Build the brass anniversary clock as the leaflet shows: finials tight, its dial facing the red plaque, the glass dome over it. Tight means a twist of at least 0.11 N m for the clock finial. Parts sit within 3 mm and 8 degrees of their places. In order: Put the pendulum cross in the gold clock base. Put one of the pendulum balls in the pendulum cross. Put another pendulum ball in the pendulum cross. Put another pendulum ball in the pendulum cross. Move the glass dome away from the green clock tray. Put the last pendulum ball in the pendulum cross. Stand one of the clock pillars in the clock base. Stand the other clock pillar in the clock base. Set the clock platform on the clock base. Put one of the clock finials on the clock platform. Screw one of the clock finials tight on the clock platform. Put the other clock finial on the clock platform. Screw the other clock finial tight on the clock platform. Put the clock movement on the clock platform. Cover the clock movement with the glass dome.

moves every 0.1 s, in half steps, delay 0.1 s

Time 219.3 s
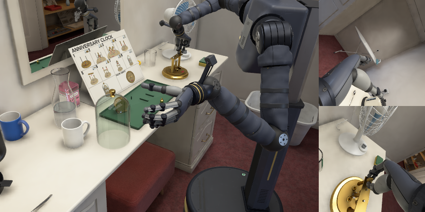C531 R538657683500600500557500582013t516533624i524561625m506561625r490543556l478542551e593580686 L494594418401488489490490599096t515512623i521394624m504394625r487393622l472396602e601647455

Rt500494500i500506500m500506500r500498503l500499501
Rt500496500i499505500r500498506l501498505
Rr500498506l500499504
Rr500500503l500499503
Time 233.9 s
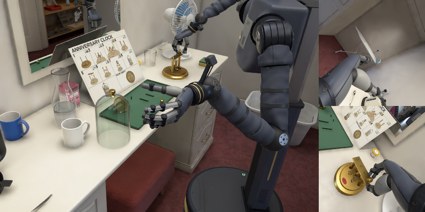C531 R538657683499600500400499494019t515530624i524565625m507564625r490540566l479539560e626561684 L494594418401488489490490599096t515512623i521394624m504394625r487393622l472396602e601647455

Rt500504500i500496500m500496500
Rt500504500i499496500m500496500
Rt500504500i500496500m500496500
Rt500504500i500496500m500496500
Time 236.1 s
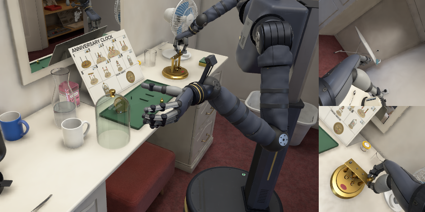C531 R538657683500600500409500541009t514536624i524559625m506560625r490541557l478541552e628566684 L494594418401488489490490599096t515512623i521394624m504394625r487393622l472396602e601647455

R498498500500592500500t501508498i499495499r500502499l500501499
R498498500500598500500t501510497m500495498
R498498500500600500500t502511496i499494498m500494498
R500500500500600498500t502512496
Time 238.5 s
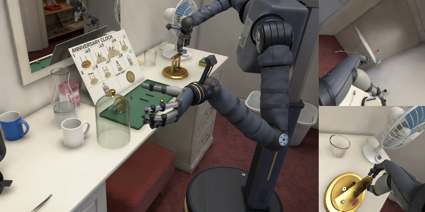C531 R538657683500600500471500596024t514528624i524566625m506566625r490540566l478539558e613575687 L494594418401488489490490599096t515512623i521394624m504394625r487393622l472396602e601647455

R502498500500400500500l501500501e581464489
R502498500500402502500
R500498500498410502500
R502500502498418500500
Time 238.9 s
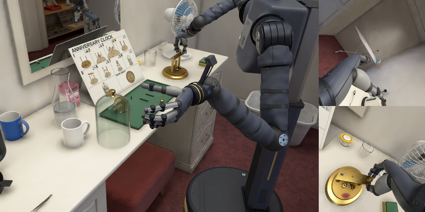C531 R539657682500600501420500560024t514528624i524566625m506566625r490540566l479539559e627567684 L494594418401488489490490599096t515512623i521394624m504394625r487393622l472396602e601647455

R500500502498434502500
R498498502500454502500
R498498502500466502500
R500498502498470502500
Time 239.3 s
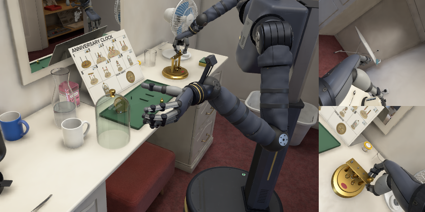C531 R539657682500600500402500520024t514528624i524566625m506566625r490540566l479539559e628563683 L494594418401488489490490599096t515512623i521394624m504394625r487393622l472396602e601647455

R502500502498470500500
R500500502500470500500
R498500502502474502500
R498498500500484502500
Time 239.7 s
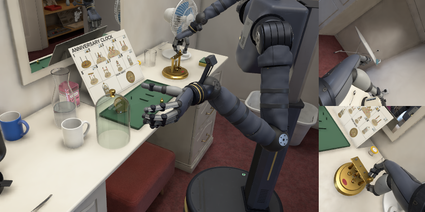C531 R538657683500600500400500496024t514528624i524566625m506566625r490540566l479539559e625560684 L494594418401488489490490599096t515512623i521394624m504394625r487393622l472396602e601647455

hold
R500500498500500500500
Rt501505500i500496500m500495500
R500500500
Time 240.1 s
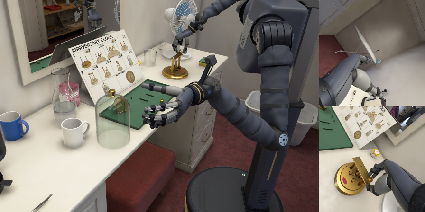C531 R539657683499600500400499494022t515528624i524566625m506566626r490540566l479539559e625560684 L494594418401488489490490599096t515512623i521394624m504394625r487393622l472396602e601647455

Rt500505500i500496500m500495500
Rt500505500i500495500m500494500
Rt500504500
Rt500505500i500495500m500499499
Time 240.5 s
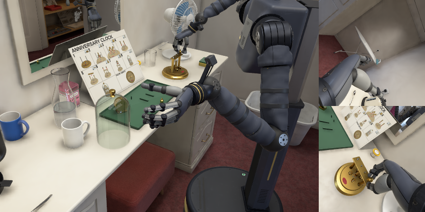C531 R538657683499600500400499494012t515534625i524561625m506560626r490540566l479539559e625560684 L494594418401488489490490599096t515512623i521394624m504394625r487393622l472396602e601647455

R502500500500504498500t500502499i499499500m500497499e502502500
R502500498500516498500t501507498i499498499m500495498r500500499l500500499e502500500
R502502498500526500500t501509496i498496498m500493497r500500497l500500497
R502500498500530500500t501510497m500493497
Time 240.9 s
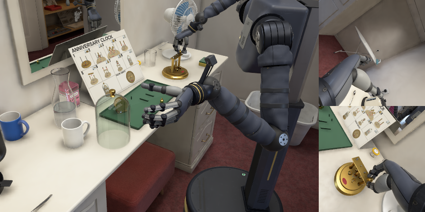C531 R539657683500600500400500504010t515535624i524560625m506560626r490540565l479540558e626560684 L494594418401488489490490599096t515512623i521394624m504394625r487393622l472396602e601647455

R500500500500532500500t501510497i499495499m500492497r500500497
R500500500500532500500t501510497i499494498m499491496r500500497l501501498
R502500500500534500500t501508498i500496499m499493498l501501498
R502500498500552500500m500493497r500500497l500501498
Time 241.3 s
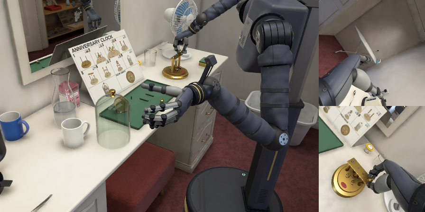C531 R539657683500600500403500525009t515536624i524559625m506560626r490540561l479540556e628563684 L494594418401488489490490599096t515512623i521394624m504394625r487393622l472396602e601647455

R500500500500572500500r500500497l500500498
R500500500500584500500t500508497i499495498l500500498
R500500498500594500500t500510497m499492497r500501497l500500498
R498500498500598500500t500512496i498494498l500501498
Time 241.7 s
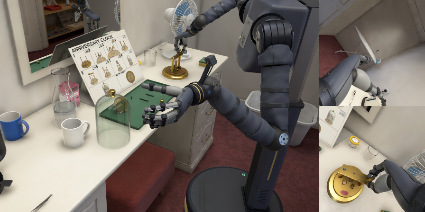C531 R538657683499600500437500578009t515536624i524559625m507560626r491540558l479541553e622569685 L494594418401488489490490599096t515512623i521394624m504394625r487393622l472396602e601647455

R498500500500600500500
R500500500500600498500t501512496r499501499l500501499
R500500500500600498500
R500500500500600498500t500510497i499495498m500494497r499502499
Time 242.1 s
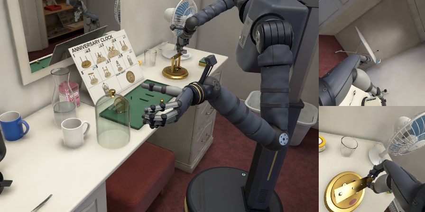C531 R538657683499600500506500600009t515535624i524559625m506559626r490542556l478542551e605578687 L494594418401488489490490599096t515512623i521394624m504394625r487393622l472396602e601647455

R500500500500600498500t500509497i499496498m500495497
R502500500500576498500t500504499i500498500m500497499r500501500e448516494
R502498498500536498500t500501500i500500501m500500501r500499500
R502498498t500499500i500501500m500502500
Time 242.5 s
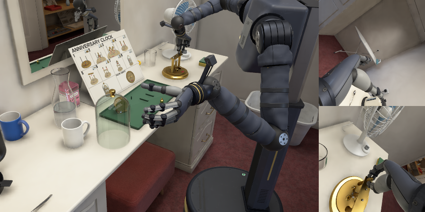C531 R538657683500600501555500583010t515535624i524560625m506559626r490543556l478542551e594582686 L494594418401488489490490599096t515512623i521394624m504394625r487393622l472396602e601647455

Rt500498500i500503500m500503500r500499500
R502500500500500500500t500496499i500504499m500504499
Rt500494500i500506500m500507500r500499502l500499501
Ri500504500m500505500r500499504l501497503
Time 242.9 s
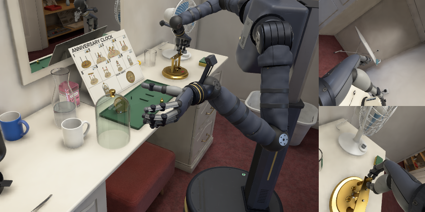C531 R538657683500600501557499582016t515532624i524563625m506563626r490541556l478542551e594582686 L494594418401488489490490599096t515512623i521394624m504394625r487393622l472396602e601647455

Rm500503500l501498505
Rr500500506l500499503
Rr500500505l500500502
R500500500500478500500r500500504l500500502
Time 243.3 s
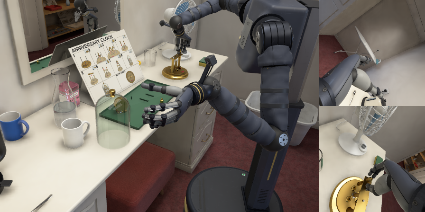C531 R538657683500600501557500582024t515527625i524567625m506567626r490540563l478539556e594582686 L494594418401488489490490599096t515512623i521394624m504394625r487393622l472396602e601647455

R500500500500438500500
R502500500500410500500r500500502
R504500498500402500500l500500502
R502500498500400500500
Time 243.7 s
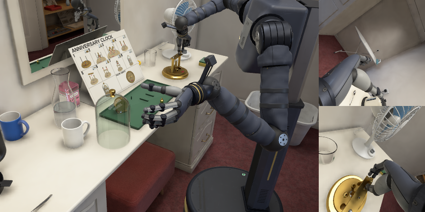C531 R538657683500600501512499599024t515527625i524567625m506567626r490540565l478539557e606578687 L494594418401488489490490599096t515512623i521394624m504394625r487393622l472396602e601647455

R500498500500400502500
R502498500498400502500l501500501
R502500500498400500500
R502500500500404502500e563470485
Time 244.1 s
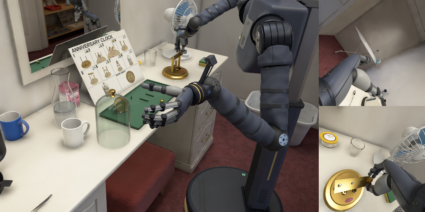C531 R538657683500600500441500581024t515527625i524567625m506567626r490540566l479539559e622569685 L494594418401488489490490599096t515512623i521394624m504394625r487393622l472396602e601647455

R502500500500412502500
R502498500498422502500
R500498502498442502500
R498498504500460502500
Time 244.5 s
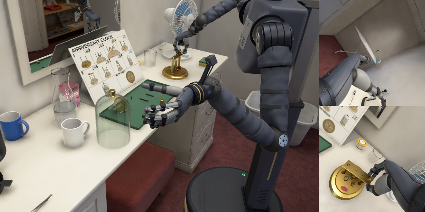C531 R539657682500600500404500528024t515527625i524567625m506567626r490540566l479539559e628564683 L494594418401488489490490599096t515512623i521394624m504394625r487393622l472396602e601647454

R498498502500468502500
R500498502500470500500
R500500500500472500500
R500500500500472500500
